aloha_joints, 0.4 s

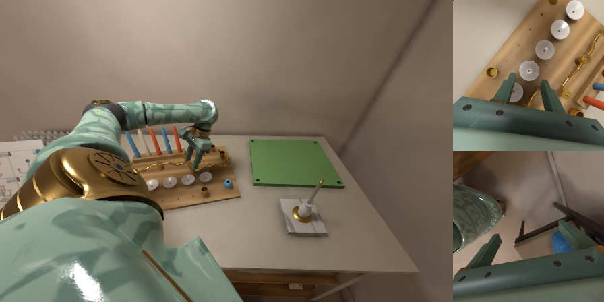R joints -2 8 25 113 139 138 72, 304 -399 772, 0 0 -100, 58 -82 0, 110. L joints 40 80 -46 97 132 -130 57, 309 511 924, -42 2 -91, 6 100 -1, 47. Torso joints 345. Base. Head 50 41. Camera 117 65 1390, 48 58 -66, 77 -64 0
[0.691, 1.403, -0.804, 1.685, 2.304, -2.261, 0.995, 0.43, -0.040, 0.139, 0.432, 1.978, 2.423, 2.414, 1.254, 1.00, 0.345, 0.000, 0.000, 0.000, 0.874, 0.717]

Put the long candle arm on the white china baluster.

[0.505, 1.601, -0.822, 1.630, 2.074, -1.907, 0.360, 0.43, -0.040, 0.139, 0.431, 1.977, 2.422, 2.414, 1.254, 1.00, 0.345, 0.000, 0.000, 0.000, 0.874, 0.717]
